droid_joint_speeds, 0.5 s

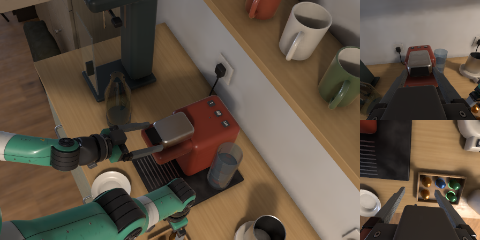R joints -12 39 16 0 -55 12, 380 -117 72, 0 0 -100, 0 -100 0, 80. L joints -32 -8 93 -60 -35 67, 414 82 248, 93 0 -36, 0 -100 0, 68. Torso joints 607. Base. Camera 135 -366 1146, 35 43 -83, 87 -49 11

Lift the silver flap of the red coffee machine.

[0.00, 0.00, 0.00, 0.00, 0.00, 0.00, 0.00, -0.01, 0.00, 0.05, 0.05, -0.04, -0.06, 0.51, 0.000, 0.000, 0.000, 0.000]
